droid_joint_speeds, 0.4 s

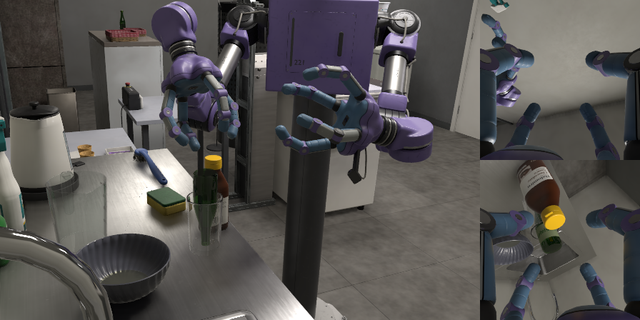R joints 44 13 95 91 -140 23, 719 -246 227, 43 37 -82, 56 60 57, 102, tips 0 -61 179, 61 0 179, 0 61 179, -61 0 179. L joints 42 -8 64 -105 73 5, 792 -58 319, 34 -89 31, 93 27 -25, 101, tips 0 60 179, 61 0 179, 0 -60 179, -61 0 179. Camera 1672 -57 522, -93 -12 -34, -13 99 2

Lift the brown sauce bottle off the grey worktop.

[-0.07, 0.12, 0.04, 0.22, 0.08, -0.51, 0.47, 0.000, 0.000, 0.000, 0.000, 0.000, 0.000, 0.000, 0.000, 0.000, 0.000, 0.000, 0.000, 0.00, 0.00, 0.00, 0.00, 0.00, 0.00, 0.48, 0.000, 0.000, 0.000, 0.000, 0.000, 0.000, 0.000, 0.000, 0.000, 0.000, 0.000, 0.000]
